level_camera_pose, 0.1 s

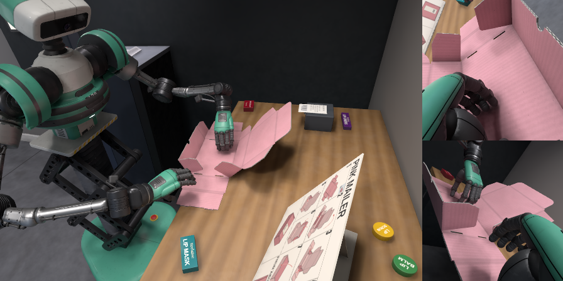R -158 596 611, 36 84 41, 65 -54 53, 65, tips 15 7 124, 21 87 126, 4 87 125, -12 87 121, -27 89 109. L -16 630 887, 2 100 4, 11 -4 99, 47, tips 15 -16 124, 21 -78 125, 4 -78 125, -13 -79 121, -27 -81 109. Base. Camera 649, -5 57 82, 100 9 0
R461649403536584541565446553065t500500500i500500500m500500500r500500500l500500500 L496658472502600504511496599047t500500500i500500500m500500500r500500500l500500500 B500500500

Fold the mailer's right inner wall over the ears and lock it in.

R458655401544579543557438554065t500499500r500499500 L495663472501600509512491599055i503485501m500499500l499501500
